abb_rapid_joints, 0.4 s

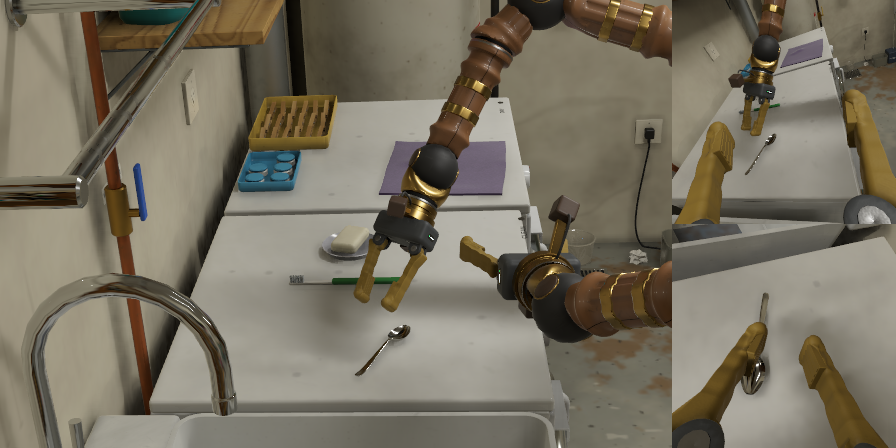R joints 114 16 29 90 70 -9 47, 587 -53 76, 40 60 -69, 83 -56 0, 32. L joints 129 63 32 124 32 -31 44, 406 128 239, 19 -97 -17, -98 -17 -10, 100. Torso joints 420. Camera 498 1319 849, 9 -90 -43, -100 -8 -6
T_ROB_R: MoveAbsJ [113.5,15.5,29.1,90.0,69.9,-9.1,47.3], vmax, fine, tool0;
T_ROB_R: g_MoveTo 32.4;
T_ROB_L: MoveAbsJ [128.7,62.8,31.7,123.8,32.5,-31.4,43.9], vmax, fine, tool0;
T_ROB_L: g_MoveTo 100.0;
Set_torso [419.9];

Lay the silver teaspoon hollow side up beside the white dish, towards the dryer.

T_ROB_R: MoveAbsJ [111.3,10.1,26.9,86.5,68.1,-14.3,48.6], vmax, fine, tool0;
T_ROB_L: MoveAbsJ [128.5,62.8,31.7,123.7,32.5,-31.4,43.7], vmax, fine, tool0;
Set_torso [420.7];
